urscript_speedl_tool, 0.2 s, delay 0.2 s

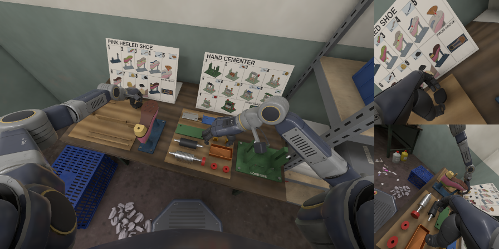R 119 526 258, 0 100 0, -98 0 18, 65, tips 15 7 124, 24 86 125, 6 87 125, -10 40 66, -21 39 59. L -283 655 568, 1 100 3, -24 3 -97, 38, tips 15 -21 124, 23 -73 125, 6 -74 125, -10 -40 66, -22 -39 60. Base. Head 0 57. Camera 696, 0 84 54, 100 0 0

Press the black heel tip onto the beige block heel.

speedl(in_tool([0.000, 0.000, 0.000, 0.00, 0.00, 0.00]), a=5) # right
rq_move(81) # right
set_thumb([0.000, 0.000, 0.000]) # right
set_index([0.000, 0.000, 0.000]) # right
set_middle([0.000, 0.000, 0.000]) # right
set_ring([0.000, 0.000, 0.000]) # right
set_little([0.000, 0.000, 0.000]) # right
speedl(in_tool([0.000, 0.000, 0.000, 0.00, 0.00, 0.00]), a=5) # left
rq_move(180) # left
set_thumb([-0.001, -0.037, 0.000]) # left
set_index([0.000, 0.040, 0.000]) # left
set_middle([0.000, 0.035, 0.000]) # left
set_ring([0.000, 0.000, 0.000]) # left
set_little([0.000, 0.000, 0.000]) # left
set_base([0.000, 0.000, 0.00])
set_head([0.00, 0.00])
